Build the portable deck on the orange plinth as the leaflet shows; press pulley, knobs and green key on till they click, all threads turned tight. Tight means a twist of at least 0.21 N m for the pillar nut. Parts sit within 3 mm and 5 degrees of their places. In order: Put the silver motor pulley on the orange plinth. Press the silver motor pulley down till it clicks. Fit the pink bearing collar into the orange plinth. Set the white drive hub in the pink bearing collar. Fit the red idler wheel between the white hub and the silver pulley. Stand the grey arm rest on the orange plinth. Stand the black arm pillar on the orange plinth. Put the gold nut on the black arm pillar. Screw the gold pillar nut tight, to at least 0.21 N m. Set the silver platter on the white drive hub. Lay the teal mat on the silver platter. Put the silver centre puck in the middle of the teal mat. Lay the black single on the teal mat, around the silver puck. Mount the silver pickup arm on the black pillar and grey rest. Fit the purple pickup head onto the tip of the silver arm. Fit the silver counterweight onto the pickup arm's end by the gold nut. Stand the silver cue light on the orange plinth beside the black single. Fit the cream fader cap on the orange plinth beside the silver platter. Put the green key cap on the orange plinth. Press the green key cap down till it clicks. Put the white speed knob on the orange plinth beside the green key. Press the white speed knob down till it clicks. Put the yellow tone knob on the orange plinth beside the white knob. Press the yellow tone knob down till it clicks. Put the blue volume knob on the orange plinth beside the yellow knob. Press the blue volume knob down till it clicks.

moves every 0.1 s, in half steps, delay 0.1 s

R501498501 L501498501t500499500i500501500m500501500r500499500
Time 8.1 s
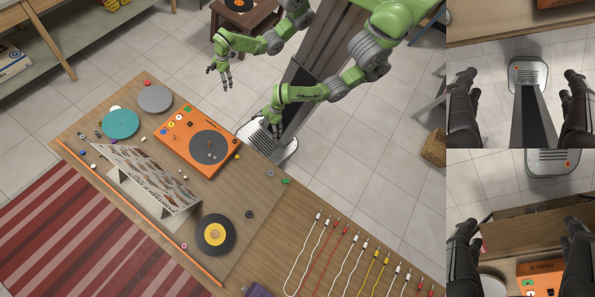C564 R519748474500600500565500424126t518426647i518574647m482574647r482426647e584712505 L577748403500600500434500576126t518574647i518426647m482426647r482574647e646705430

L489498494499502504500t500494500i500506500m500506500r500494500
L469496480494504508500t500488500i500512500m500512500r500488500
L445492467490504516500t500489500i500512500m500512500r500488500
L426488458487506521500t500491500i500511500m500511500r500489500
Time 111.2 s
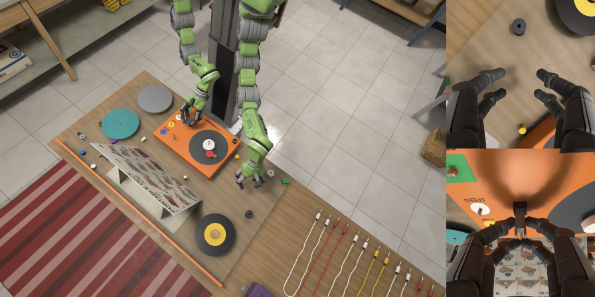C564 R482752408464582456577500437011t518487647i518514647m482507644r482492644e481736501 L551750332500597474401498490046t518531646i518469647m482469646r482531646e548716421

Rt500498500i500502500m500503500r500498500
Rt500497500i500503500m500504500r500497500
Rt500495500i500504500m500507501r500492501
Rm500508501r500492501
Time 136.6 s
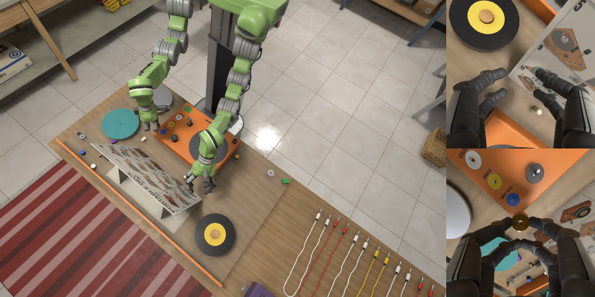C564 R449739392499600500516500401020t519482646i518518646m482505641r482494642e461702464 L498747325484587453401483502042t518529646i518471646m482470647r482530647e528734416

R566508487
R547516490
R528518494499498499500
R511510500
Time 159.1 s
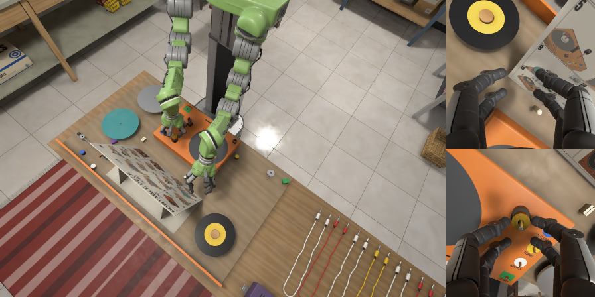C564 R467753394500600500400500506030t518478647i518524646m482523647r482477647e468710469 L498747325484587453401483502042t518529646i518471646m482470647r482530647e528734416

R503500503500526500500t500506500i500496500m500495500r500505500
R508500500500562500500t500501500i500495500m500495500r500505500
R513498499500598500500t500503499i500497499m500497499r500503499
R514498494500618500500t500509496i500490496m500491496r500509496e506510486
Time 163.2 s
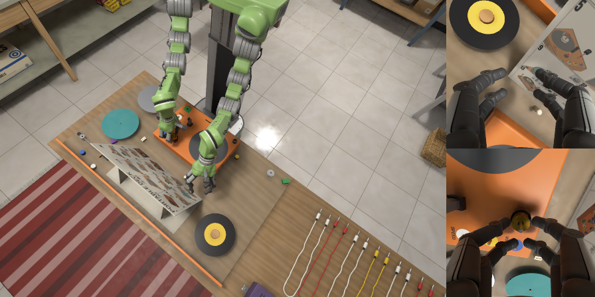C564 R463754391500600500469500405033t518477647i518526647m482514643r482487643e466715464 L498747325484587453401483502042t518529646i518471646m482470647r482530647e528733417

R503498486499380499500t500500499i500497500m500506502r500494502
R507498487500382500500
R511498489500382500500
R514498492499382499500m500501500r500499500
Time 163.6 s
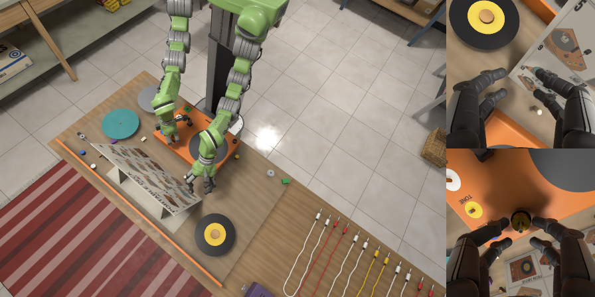C564 R463754387500600501551501414032t518476646i518525647m482523646r482478646e466710462 L498747325484587453401483502042t518529646i518471646m482470647r482530647e528733417

R514498494499380499500r500499500e506488492
R516496499497380500500e506498492
R517496500499382501500e508500494
R517498506500382500500e507500499
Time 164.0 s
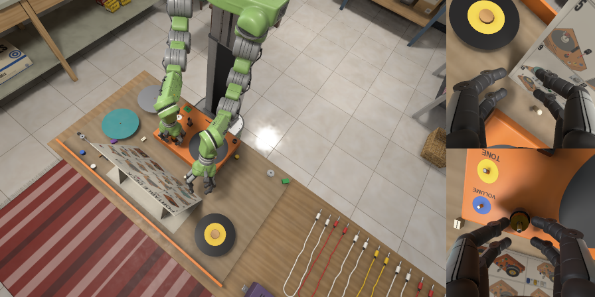C564 R466754385500600500598500481032t518476646i518524647m482523646r482477646e468707461 L498747325484587453401483502042t518529646i518471646m482470647r482530647e528733417

R518500510500380500500e506504500
R516500513500380500500e508506506
R513498516500380500500e506502508 Le499500499
R510498518500382500500e506506508
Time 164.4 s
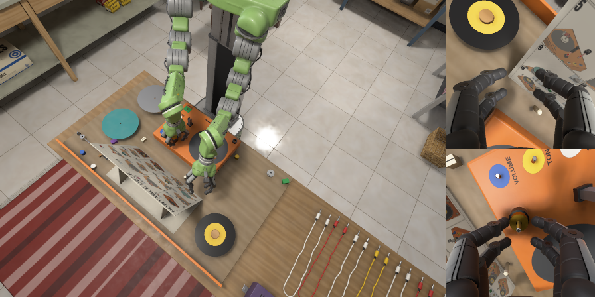C564 R470754386500600500579500561032t518476646i518524647m482523646r482476646e470707462 L498747325484587453401483502042t518529646i518471646m482470647r482530647e528733417

R507500521500382500500e503508511 Le499502496
R504498521500380500500e501504513 Le499502496
R501496521500380500500e500504511
R496498521500380500500e497504511 Le500502497
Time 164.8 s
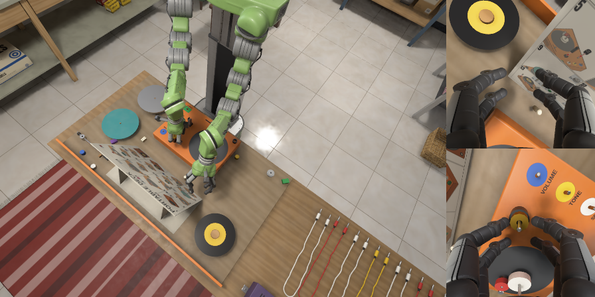C564 R471754389500600500507500600032t518476646i518524647m482523646r482476646e471709465 L498747324484587453401483502042t518529646i518471646m482470647r482530647e528734416

R492500520500382500500e496506510
R487498518500380500500e493500510 Le500502497
R487498516500380500500e492502506
R484498513500380500500e490502501
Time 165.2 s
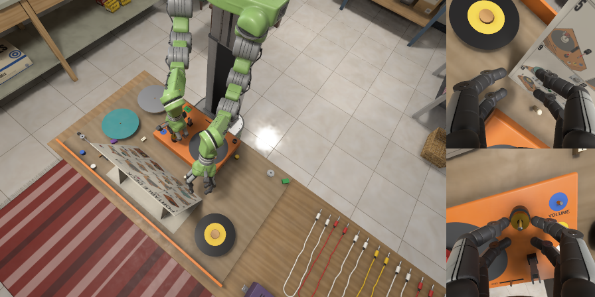C564 R470754393500600499430500572032t518476646i518524647m482523646r482476646e470710468 L498747325484587453401483502042t518529646i518471646m482470647r482530647e528734416

R483500508501390501500e490500499
R489498506500428500500
R496498504500470500500
hold
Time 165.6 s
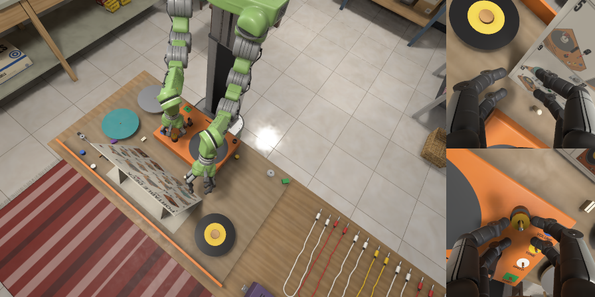C564 R467754394500600500400500506032t518476646i518524647m482523646r482476646e469710470 L498747324484587453401483502042t518529646i518471646m482470647r482530647e528734416

hold
R500498503500502500500t500502500i500497500m500498500r500502500
R500498503500506500500t500504500i500495500m500496500r500504500
R501498504500514500500i500495500r500504500
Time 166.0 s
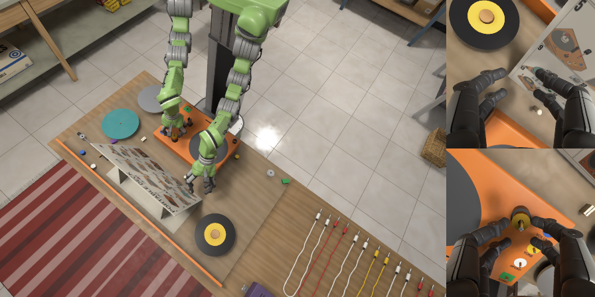C564 R467754394500600500400500506030t518477646i518523647m482523646r482477646e469710470 L498747325484587453401483502042t518529646i518471646m482470647r482530647e528734416

R504498504500526500500t500504500i500495500m500496500r500504500
R510500501500562500500t500504500i500499499m500496500r500504500
R514498497500598500500t500499500m500496500r500504500
R516500493500618500500t500502499i500494498m500498499r500503499
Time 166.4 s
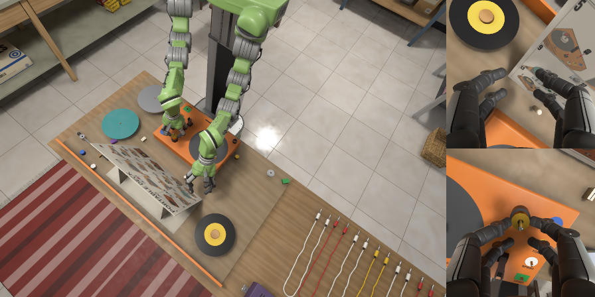C564 R469754394500600500411500546024t518481647i518521647m482517646r482482646e469712468 L498747325484587453401483502042t518529646i518471646m482470647r482530647e528734416

R513500490500620500500t500507498i500486496m500491497r500509497e506508483
R510498487499620501500t500514496i500479493m500485494r500515494e504500484
R507498487499622501500t500514495i500479492m500484493r500516493e501494484
R504498487499622501500t501515494i500478492m500488495r500512495e500502480 Le499498496
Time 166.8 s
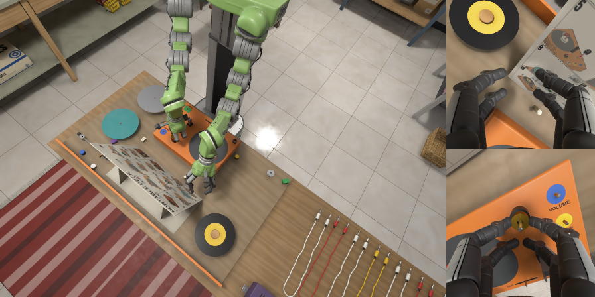C564 R471754391500600500466500594021t518481646i518518646m482507643r482493643e470713466 L498747325484587453401483502042t518529646i518471646m482470647r482530647e528734416

R500498486499622499500e499500479
R496498487499622499500i500479492r500507497
R492498489500620500500e496500482 Le500498497
R487498490500622500500
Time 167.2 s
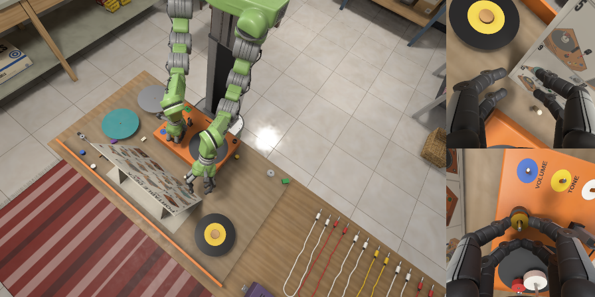C564 R471754387500600500549500587020t519481647i518517646m482506642r482494642e470713462 L498747324484587453401483502042t518529646i518471646m482470647r482530647e528734416

R484498493499622501500e493500487
R483498497499622501500e490502490 Le499496499
R482498501500622500500e492498494
R482498504500622500500e492500497
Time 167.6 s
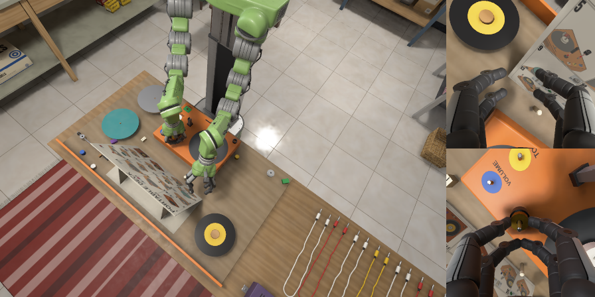C564 R468754385500600500598500520020t519481647i518517646m482506642r482494642e469713460 L498747324484587453401483502042t518529646i518471646m482470647r482530647e528734416

R482498510500622500500e492500503
R483498514500622500500e492502506
R486498517500622500500e490504507
R489498520500622500500e493500510 Le499500499
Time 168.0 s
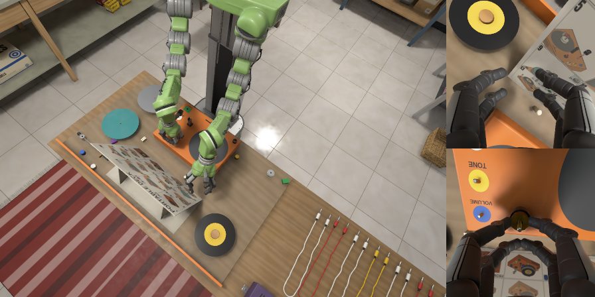C564 R463754386500600500572500430020t518481646i518517647m482506642r482494642e467714460 L498747324484587453401483502042t518529646i518471646m482470647r482530647e528733416

R492498523500620500500
R496498524500622500500
R500500525500622500500
R504498524500622500500
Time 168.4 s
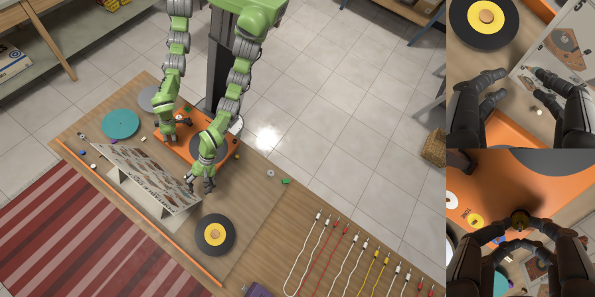C564 R462754390500600500494500400020t518482646i518518647m482506642r482494642e466717463 L498747324484587453401483502042t518529646i518471646m482470647r482530647e528734416

R508498523500620500500
R513498521500620500500
R516498518500614500500
R511498511501574499500
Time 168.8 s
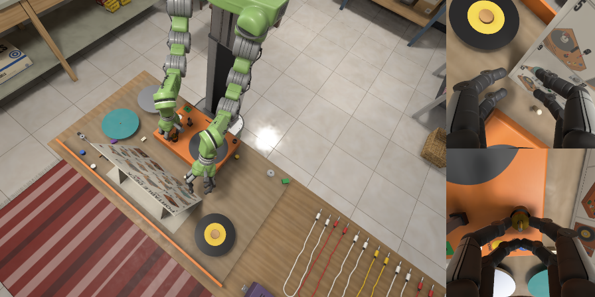C564 R463754393500600500428499431020t519482646i518518647m482506642r482494642e467720465 L498747325484587453401483502042t518529646i518471646m482470647r482530647e528734416

R507498507501530499500
hold
R501498504
Rt500511496i501484494m500495498r500505498
R501498504499494499500t500504498i500494498m500498499r500502499
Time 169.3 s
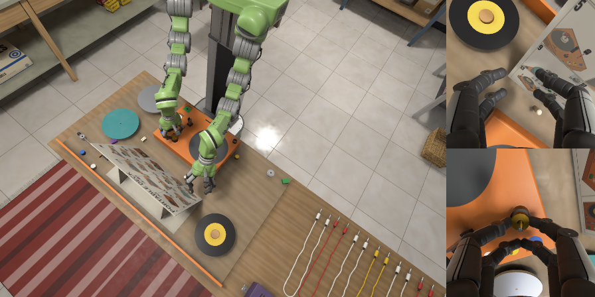C564 R464754393500600500414500449020t519482646i518518647m482506642r482494642e467719466 L498747325484587453401483502042t518529646i518471646m482470647r482530647e528734416

R501498504499488499500t500499500i500501500m500501500r500499500
R499498501500476500500i500501500m500501500r500499500
R496498499500458500500t500498500i500501500m500502500r500498500
R493500496500426500500t500497500i500501500m500502500r500498500
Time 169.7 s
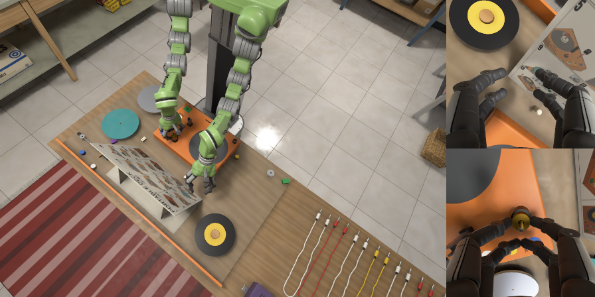C564 R464754393500600500418500443024t519481646i518521647m482507642r482493643e467719466 L498747325484587453401483502042t518529646i518471646m482470647r482530647e528734416

R492498492500398500500t500494500i500504499m500508501r500492501
R492498489500384500500t500496500m500512503r500488503
R494498486500380500500t500499500i500502499m500512503r500488503
R497498486499380499500m500509503r500491503
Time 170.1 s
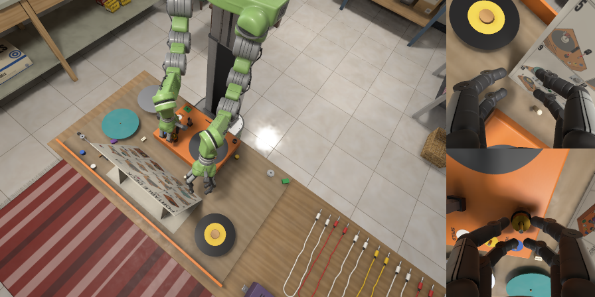C564 R463754391500600500469500405032t519476646i518524647m482514643r482486644e466716464 L498747324484587453401483502042t518529646i518471646m482470647r482530647e528734416

R503498486499380499500t500501500
R507498487500382500500m500503501r500497501
R511498489500382500500
R514496492500382500500
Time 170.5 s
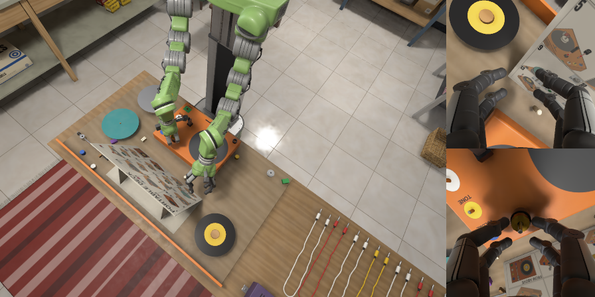C564 R463754387500600501551500414032t519476646i518524646m482522646r482478646e467710462 L498747325484587453401483502042t518529646i518471646m482470647r482530647e528734416

R514496494499380499500m500501500r500499500e506488492
R516498499499380499500e504498493
R517500503499382499500e506504494
R517498506500382500500e507498499
